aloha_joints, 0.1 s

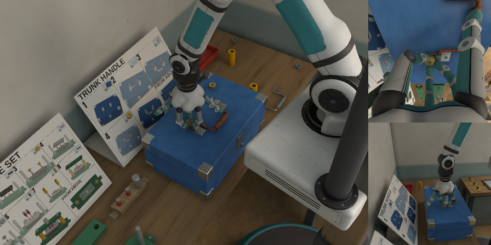R joints -14 31 126 1 23 -120, 454 103 182, -1 0 -100, -70 72 1, 18, tips 0 -17 146, 99 -32 141, 11 14 146, -10 14 146, -103 -34 138. Torso joints 861. Base. Camera -197 744 1213, 48 -45 -75, -73 -68 -5
[-0.253, 0.536, 2.205, 0.009, 0.406, -2.099, 0.11, 0.000, -0.017, 0.146, 0.099, -0.032, 0.141, 0.011, 0.014, 0.146, -0.010, 0.014, 0.146, -0.103, -0.034, 0.138, 0.861, 0.000, 0.000, 0.000]

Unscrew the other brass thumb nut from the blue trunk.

[-0.254, 0.537, 2.208, 0.001, 0.396, -2.535, 0.02, 0.000, -0.010, 0.143, 0.103, -0.033, 0.137, 0.007, 0.010, 0.143, -0.006, 0.010, 0.143, -0.103, -0.034, 0.138, 0.860, 0.000, 0.000, 0.000]
